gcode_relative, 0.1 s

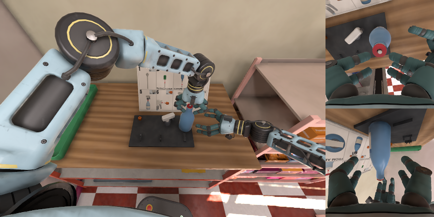R 504 -103 131, 30 89 -35, -95 32 0, 92, tips 19 -54 131, 19 54 131, -19 54 131, -19 -54 131. L 502 -29 184, 0 0 -100, -3 -100 0, 32, tips 19 24 109, 19 -24 110, -19 -24 109, -19 24 109. Head 12 50. Camera 130 14 627, 63 13 -77, 21 -98 0

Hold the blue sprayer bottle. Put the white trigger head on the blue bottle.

T1 G91 G1 X0.0 Y0.0 Z0.0 A0.0 B0.0 C0.0 S92.4
T2 G91 G1 X-0.1 Y0.3 Z9.1 A0.0 B0.0 C0.0 S31.7
